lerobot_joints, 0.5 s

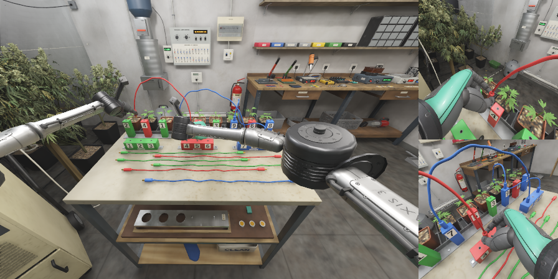R joints 95 -1 -100 61 -143 74 -29, 695 76 102, 60 38 -70, 52 -86 -2, 2, tips 15 35 125, 16 58 126, 7 45 62, -10 43 56, -22 42 51. L joints 94 43 -89 57 44 -42 109, 792 372 159, 65 -29 -71, -51 -86 -11, 2, tips 15 -35 124, 16 -59 125, 6 -45 63, -10 -43 56, -22 -42 51. Torso joints 242. Base. Head 0 28. Camera 148 0 451, 81 0 -58, 0 -100 0
{"right_j1.pos": 95.0, "right_j2.pos": -1.1, "right_j3.pos": -99.6, "right_j4.pos": 61.1, "right_j5.pos": -143.4, "right_j6.pos": 74.1, "right_j7.pos": -29.3, "right_grip.pos": 2, "right_thumb_x.pos": 15.4, "right_thumb_y.pos": 35.0, "right_thumb_z.pos": 124.5, "right_index_x.pos": 15.7, "right_index_y.pos": 58.4, "right_index_z.pos": 125.8, "right_middle_x.pos": 6.7, "right_middle_y.pos": 44.9, "right_middle_z.pos": 62.3, "right_ring_x.pos": -9.9, "right_ring_y.pos": 43.0, "right_ring_z.pos": 55.8, "right_little_x.pos": -21.8, "right_little_y.pos": 41.8, "right_little_z.pos": 50.8, "left_j1.pos": 94.4, "left_j2.pos": 43.1, "left_j3.pos": -89.3, "left_j4.pos": 57.4, "left_j5.pos": 43.5, "left_j6.pos": -42.0, "left_j7.pos": 109.2, "left_grip.pos": 2, "left_thumb_x.pos": 14.5, "left_thumb_y.pos": -35.3, "left_thumb_z.pos": 123.6, "left_index_x.pos": 16.0, "left_index_y.pos": -59.0, "left_index_z.pos": 124.8, "left_middle_x.pos": 6.5, "left_middle_y.pos": -44.7, "left_middle_z.pos": 62.6, "left_ring_x.pos": -10.2, "left_ring_y.pos": -43.0, "left_ring_z.pos": 55.8, "left_little_x.pos": -22.0, "left_little_y.pos": -42.0, "left_little_z.pos": 50.6, "t1.pos": 242.3, "forward.pos": 0.0, "left.pos": 0.0, "turn_left.pos": 0.0, "pan.pos": -0.1, "tilt.pos": 28.2}

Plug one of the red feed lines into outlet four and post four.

{"right_j1.pos": 92.2, "right_j2.pos": -6.2, "right_j3.pos": -97.5, "right_j4.pos": 55.1, "right_j5.pos": -147.4, "right_j6.pos": 74.5, "right_j7.pos": -30.6, "right_grip.pos": 0, "right_thumb_x.pos": 16.3, "right_thumb_y.pos": 48.7, "right_thumb_z.pos": 120.3, "right_index_x.pos": 17.7, "right_index_y.pos": 44.0, "right_index_z.pos": 120.8, "right_middle_x.pos": 6.6, "right_middle_y.pos": 44.9, "right_middle_z.pos": 62.2, "right_ring_x.pos": -10.0, "right_ring_y.pos": 43.3, "right_ring_z.pos": 55.7, "right_little_x.pos": -21.4, "right_little_y.pos": 41.8, "right_little_z.pos": 50.8, "left_j1.pos": 93.7, "left_j2.pos": 41.4, "left_j3.pos": -88.2, "left_j4.pos": 56.4, "left_j5.pos": 46.7, "left_j6.pos": -42.2, "left_j7.pos": 109.8, "left_grip.pos": 0, "left_thumb_x.pos": 15.8, "left_thumb_y.pos": -45.3, "left_thumb_z.pos": 120.4, "left_index_x.pos": 17.8, "left_index_y.pos": -48.8, "left_index_z.pos": 121.6, "left_middle_x.pos": 6.4, "left_middle_y.pos": -44.8, "left_middle_z.pos": 62.7, "left_ring_x.pos": -10.2, "left_ring_y.pos": -43.0, "left_ring_z.pos": 55.0, "left_little_x.pos": -21.6, "left_little_y.pos": -42.0, "left_little_z.pos": 50.5, "t1.pos": 242.0, "forward.pos": 0.0, "left.pos": 0.0, "turn_left.pos": 0.0, "pan.pos": -0.1, "tilt.pos": 28.2}
